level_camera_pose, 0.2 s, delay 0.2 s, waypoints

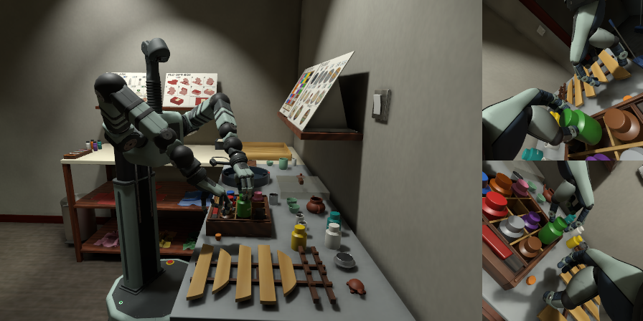R -78 374 822, -1 100 -1, 100 1 -2, 45, tips 13 10 104, 20 68 105, 6 69 106, -8 34 55. L 13 351 895, 10 97 -24, -37 26 89, 26, tips 13 -19 104, 20 -57 106, 6 -58 105, -8 -36 47. Base. Camera 1282, 0 25 97, 100 -1 0
R480594456499600499600501498045t500500500i500500500m500500500r500500500 L503588474510597476463526589026t500500500i500500500m500500500r500500500 B500500500

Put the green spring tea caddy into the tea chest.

R480594455499600499600501498046m500501500 L503590474508598480462522590011t501486497i499509498m500505498r500501501 B500500499
